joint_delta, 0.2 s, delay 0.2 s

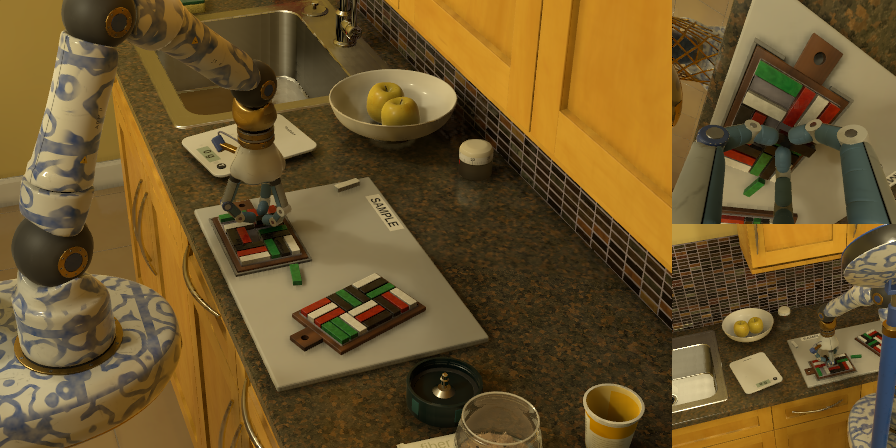R joints -25 15 1 118 -1 47 26, 407 166 41, 0 -1 -100, 100 0 0, 15, tips 0 -15 132, 13 7 133, -15 7 133. Torso joints 525. Base. Camera 12 -1372 1056, 27 79 -54, 94 -33 -1

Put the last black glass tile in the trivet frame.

R500508500501500491501496t500500500i497500498m503500499 B500500500
